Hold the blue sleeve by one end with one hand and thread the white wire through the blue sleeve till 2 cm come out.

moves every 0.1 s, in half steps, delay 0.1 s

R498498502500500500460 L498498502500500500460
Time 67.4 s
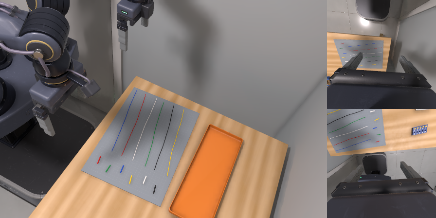C554 R460646345500600500456500410110e382578347 L495643412500600500544500590110e448578475

R500502500500504500460 L500502500500494500460
R502506498500512500460 L500506498500484500460
R509516498500522500500 L503516493500474500500
R515524497500528500460 L506524489500466500500
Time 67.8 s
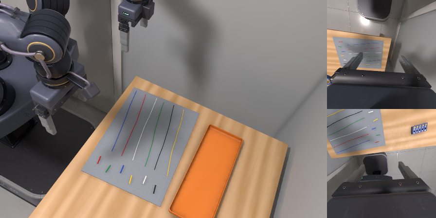C554 R460647345500600500451500413092e382578347 L495644412500600500538500593102e449578475

R520534494500532500460 L509532487500462500460
R522540492500532500460 L511538484500460500460
R524542492500532500465 L512542482500460500460
R526542491498532498500 L512544482500460498460
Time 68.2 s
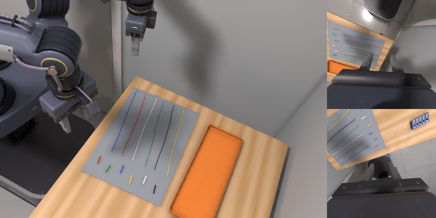C554 R465654344499600500433500426036e388579346 L498651409499600500512500599044e451578471

R526544491498532498500 L514544482500458498472
R524544492500532500500 L514542482498460500500
R524544492500532500500 L514542482498460500500
R526544491500532500500 L511544484500460500500
